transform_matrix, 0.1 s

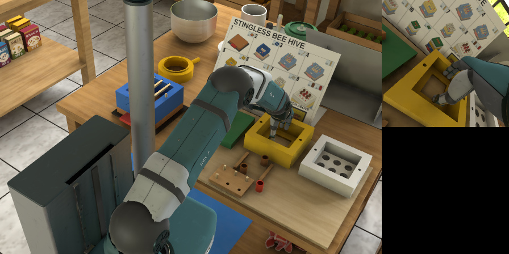R 76 709 67, 0 2 -100, 5 100 2, 62, tips 15 8 124, 21 86 125, 4 86 125. Base. Camera 407 -406 1053, -39 65 -66, 84 54 4
matrix: -0.999 0.046 0.000 0.076 0.046 0.999 0.016 0.709 0.001 0.016 -1.000 0.067; gripper: 0.062; thumb: 0.015 0.008 0.124; index: 0.021 0.086 0.125; middle: 0.004 0.086 0.125
base: 0.000 0.000 0.000

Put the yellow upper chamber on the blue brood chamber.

matrix: -0.999 0.048 0.002 0.076 0.048 0.999 0.018 0.710 -0.001 0.018 -1.000 0.057; gripper: 0.069; thumb: 0.015 0.002 0.124; index: 0.021 0.091 0.125; middle: 0.004 0.092 0.125
